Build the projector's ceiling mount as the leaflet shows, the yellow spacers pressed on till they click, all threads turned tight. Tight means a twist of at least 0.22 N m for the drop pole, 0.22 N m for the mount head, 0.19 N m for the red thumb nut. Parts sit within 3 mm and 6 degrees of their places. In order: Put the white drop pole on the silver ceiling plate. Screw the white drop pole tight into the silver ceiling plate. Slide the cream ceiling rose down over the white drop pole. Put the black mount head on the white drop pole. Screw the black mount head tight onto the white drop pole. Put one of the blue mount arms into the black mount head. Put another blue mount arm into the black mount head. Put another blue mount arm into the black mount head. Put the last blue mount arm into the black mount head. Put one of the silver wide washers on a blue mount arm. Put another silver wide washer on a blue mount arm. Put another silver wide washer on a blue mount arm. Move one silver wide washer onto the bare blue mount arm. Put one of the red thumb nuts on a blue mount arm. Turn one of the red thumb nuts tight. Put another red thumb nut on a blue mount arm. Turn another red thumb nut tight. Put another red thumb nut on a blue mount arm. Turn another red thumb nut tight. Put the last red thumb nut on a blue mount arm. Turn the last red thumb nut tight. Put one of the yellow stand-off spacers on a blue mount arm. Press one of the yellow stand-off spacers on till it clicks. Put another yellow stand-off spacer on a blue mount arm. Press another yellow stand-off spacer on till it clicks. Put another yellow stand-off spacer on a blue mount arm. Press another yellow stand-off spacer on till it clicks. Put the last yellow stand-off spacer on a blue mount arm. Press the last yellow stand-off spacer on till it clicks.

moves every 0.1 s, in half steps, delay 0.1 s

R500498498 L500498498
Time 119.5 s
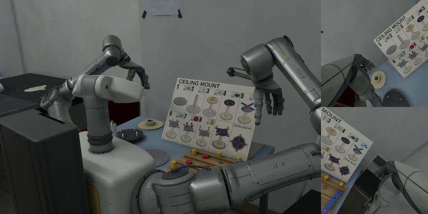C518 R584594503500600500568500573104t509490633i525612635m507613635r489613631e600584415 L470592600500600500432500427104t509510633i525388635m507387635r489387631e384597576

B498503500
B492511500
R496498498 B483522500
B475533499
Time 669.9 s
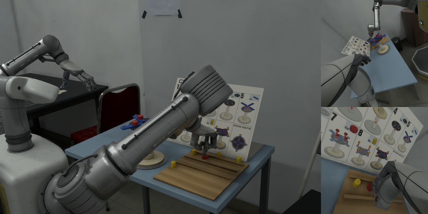C518 R537644537500600501586499551000t522548587i518555635m506547580r489543572e527554443 L398594608500600500407500537104t506535618i525364618m507363618r488362614e315578570

R502488500
R502474502i500497499
R500464500i500499500
R498472496
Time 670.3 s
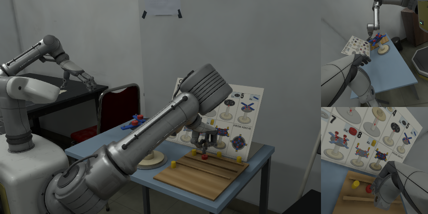C518 R538641538500600501586500551000t522548587i519552634m506547580r489543572e527552442 L398594608500600500407500537104t506535618i525364618m507363618r488362614e315578570

hold
R500498498
hold
hold
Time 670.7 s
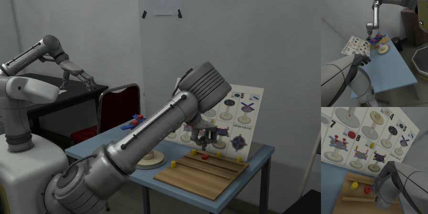C518 R538638537500600500586500551000t522548587i519551634m506547580r489543572e526551441 L398594608500600500407500537104t506535618i525364618m507363618r488362614e315578570

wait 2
R500490498
R500484498
R500486498
hold
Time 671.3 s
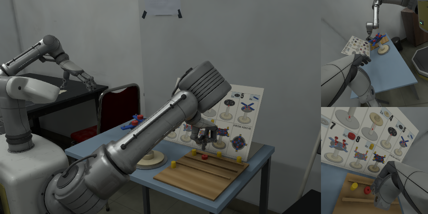C518 R537637538500600501586500551000t522548587i519551634m506547580r489543572e526550441 L398594608500600500407500537104t506535618i525364618m507363618r488362614e315578570

hold
hold
Rt500500502i499504501
Rt498499516i498519504
Rt494483539i497540504
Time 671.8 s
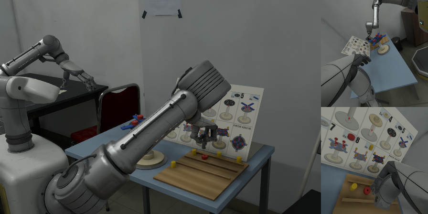C518 R538636538500600500586500551000t522548588i518552635m506547580r489543572e526550441 L398594608500600500407500537104t506535618i525364618m507363618r488362614e315578570

Rt489454543i497550501
Rt489449527i499545496
Rt493462506
Rt498483498i501511497
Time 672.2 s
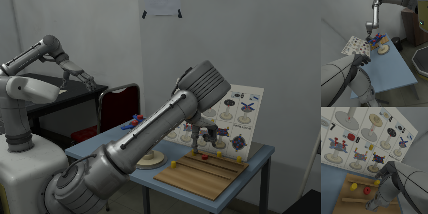C518 R537636538500600500586500551060t510500635i516606636m506547580r489543572e526550441 L398594608500600500407500537104t506535618i525364618m507363618r488362614e315578570

Rt499493498
hold
R500494496500492500500t501505500i500494501
R500484496500478500500t502509501i500490501
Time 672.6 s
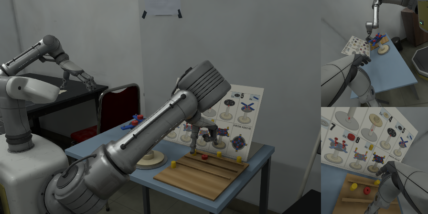C518 R537636538500600500586500551073t509490633i516612634m506547580r489543572e526550441 L398594608500600500407500537104t506535618i525364618m507363618r488362614e315578570

R500478496500458500500t502511501i500489501e511500467
R500474496500434500500t502510500i500490500e516504451
R500472498500418500500t502510500i500490500e519510447
R502474498502410502500t502510500i500490500e516512455
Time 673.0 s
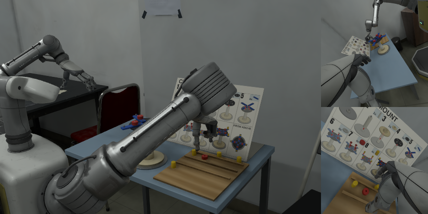C518 R537632537500600499562500578051t511504634i517597636m506547580r489543572e528550434 L398594608500600500407500537104t506535618i525364618m507363618r488362614e315577570

R504480500502410502500t502510500i500490500e519522472
R503488506502412500500t502511500i500489500e537558485
R503498506502414500500t502510500i500489500e554594497
R504510502500412502500t502508500i500495500
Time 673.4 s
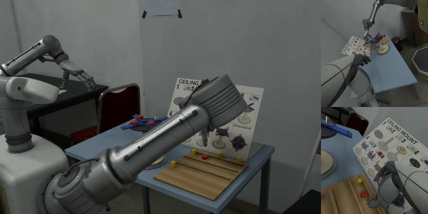C518 R538629539501600500504500600031t513517634i517583636m506547580r489543572e532556427 L398594608500600500407500537104t506535618i525364618m507363618r488362614e315578570

R504518498500406502500t501506500i500495500
R498522498502402502500t499501500i500493499m500500499r500500499
R498524498500402502500t501517496i502477494m500500497r500500497
R498526498500408502500t500500501i499500500m500501500r501500500e496564588
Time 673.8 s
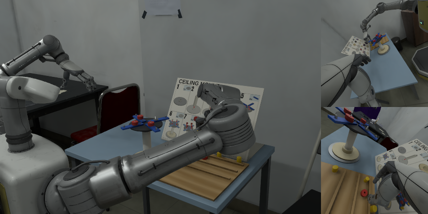C518 R539633539500600501441500581020t514524634i517574635m506547579r489543571e541575432 L398594608500600500407500537104t506535618i525364618m507363618r488362614e314577570

R498528498500418502500t500503500i500501501r500500501
R496526498498442500500t499494501i499511502m500500502
R496524498498466500500
R498514496498484500500
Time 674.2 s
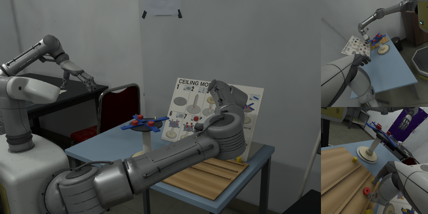C518 R538638539500600501410499543017t515527634i517574635m507547580r489543571e540586446 L398594608500600500407500537104t506535618i525364618m507363618r488362614e315578570

R500504496
hold
hold
hold
hold
